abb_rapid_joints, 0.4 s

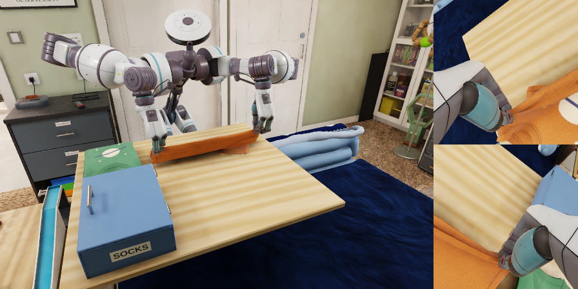R joints 8 117 27 107 100 -67 44, 681 -445 949, -33 8 -94, 92 -22 -34, 0, tips 20 45 154, 28 61 154, 7 62 153. L joints 129 23 -79 90 79 -92 51, 780 -46 947, -34 8 -94, -91 23 35, 0, tips 20 -45 154, 25 -66 155, 6 -63 153. Torso joints 268. Base. Camera 1516 -761 1407, -73 50 -46, 58 82 -2
T_ROB_R: MoveAbsJ [8.3,117.1,26.9,106.7,99.5,-66.7,44.5], vmax, fine, tool0;
T_ROB_R: g_MoveTo 0.0;
T_ROB_R: Set_thumb [19.9,45.5,153.5];
T_ROB_R: Set_index [27.5,60.8,154.2];
T_ROB_R: Set_middle [6.6,61.9,153.5];
T_ROB_L: MoveAbsJ [129.3,23.2,-79.0,89.8,79.5,-91.6,51.5], vmax, fine, tool0;
T_ROB_L: g_MoveTo 0.0;
T_ROB_L: Set_thumb [20.3,-45.5,153.8];
T_ROB_L: Set_index [25.4,-65.5,155.1];
T_ROB_L: Set_middle [6.0,-62.9,153.2];
Set_torso [268.2];
Set_base [0.0,0.0,0.0];

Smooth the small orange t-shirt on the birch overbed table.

T_ROB_R: MoveAbsJ [4.4,118.6,27.3,104.2,99.3,-63.5,43.8], vmax, fine, tool0;
T_ROB_R: Set_thumb [24.8,75.1,141.8];
T_ROB_R: Set_index [28.8,41.9,145.9];
T_ROB_R: Set_middle [6.9,55.1,150.0];
T_ROB_L: MoveAbsJ [127.9,21.8,-79.6,86.7,77.8,-89.8,49.7], vmax, fine, tool0;
T_ROB_L: Set_thumb [24.7,-76.5,141.2];
T_ROB_L: Set_index [28.8,-44.2,146.2];
T_ROB_L: Set_middle [6.6,-56.0,149.6];
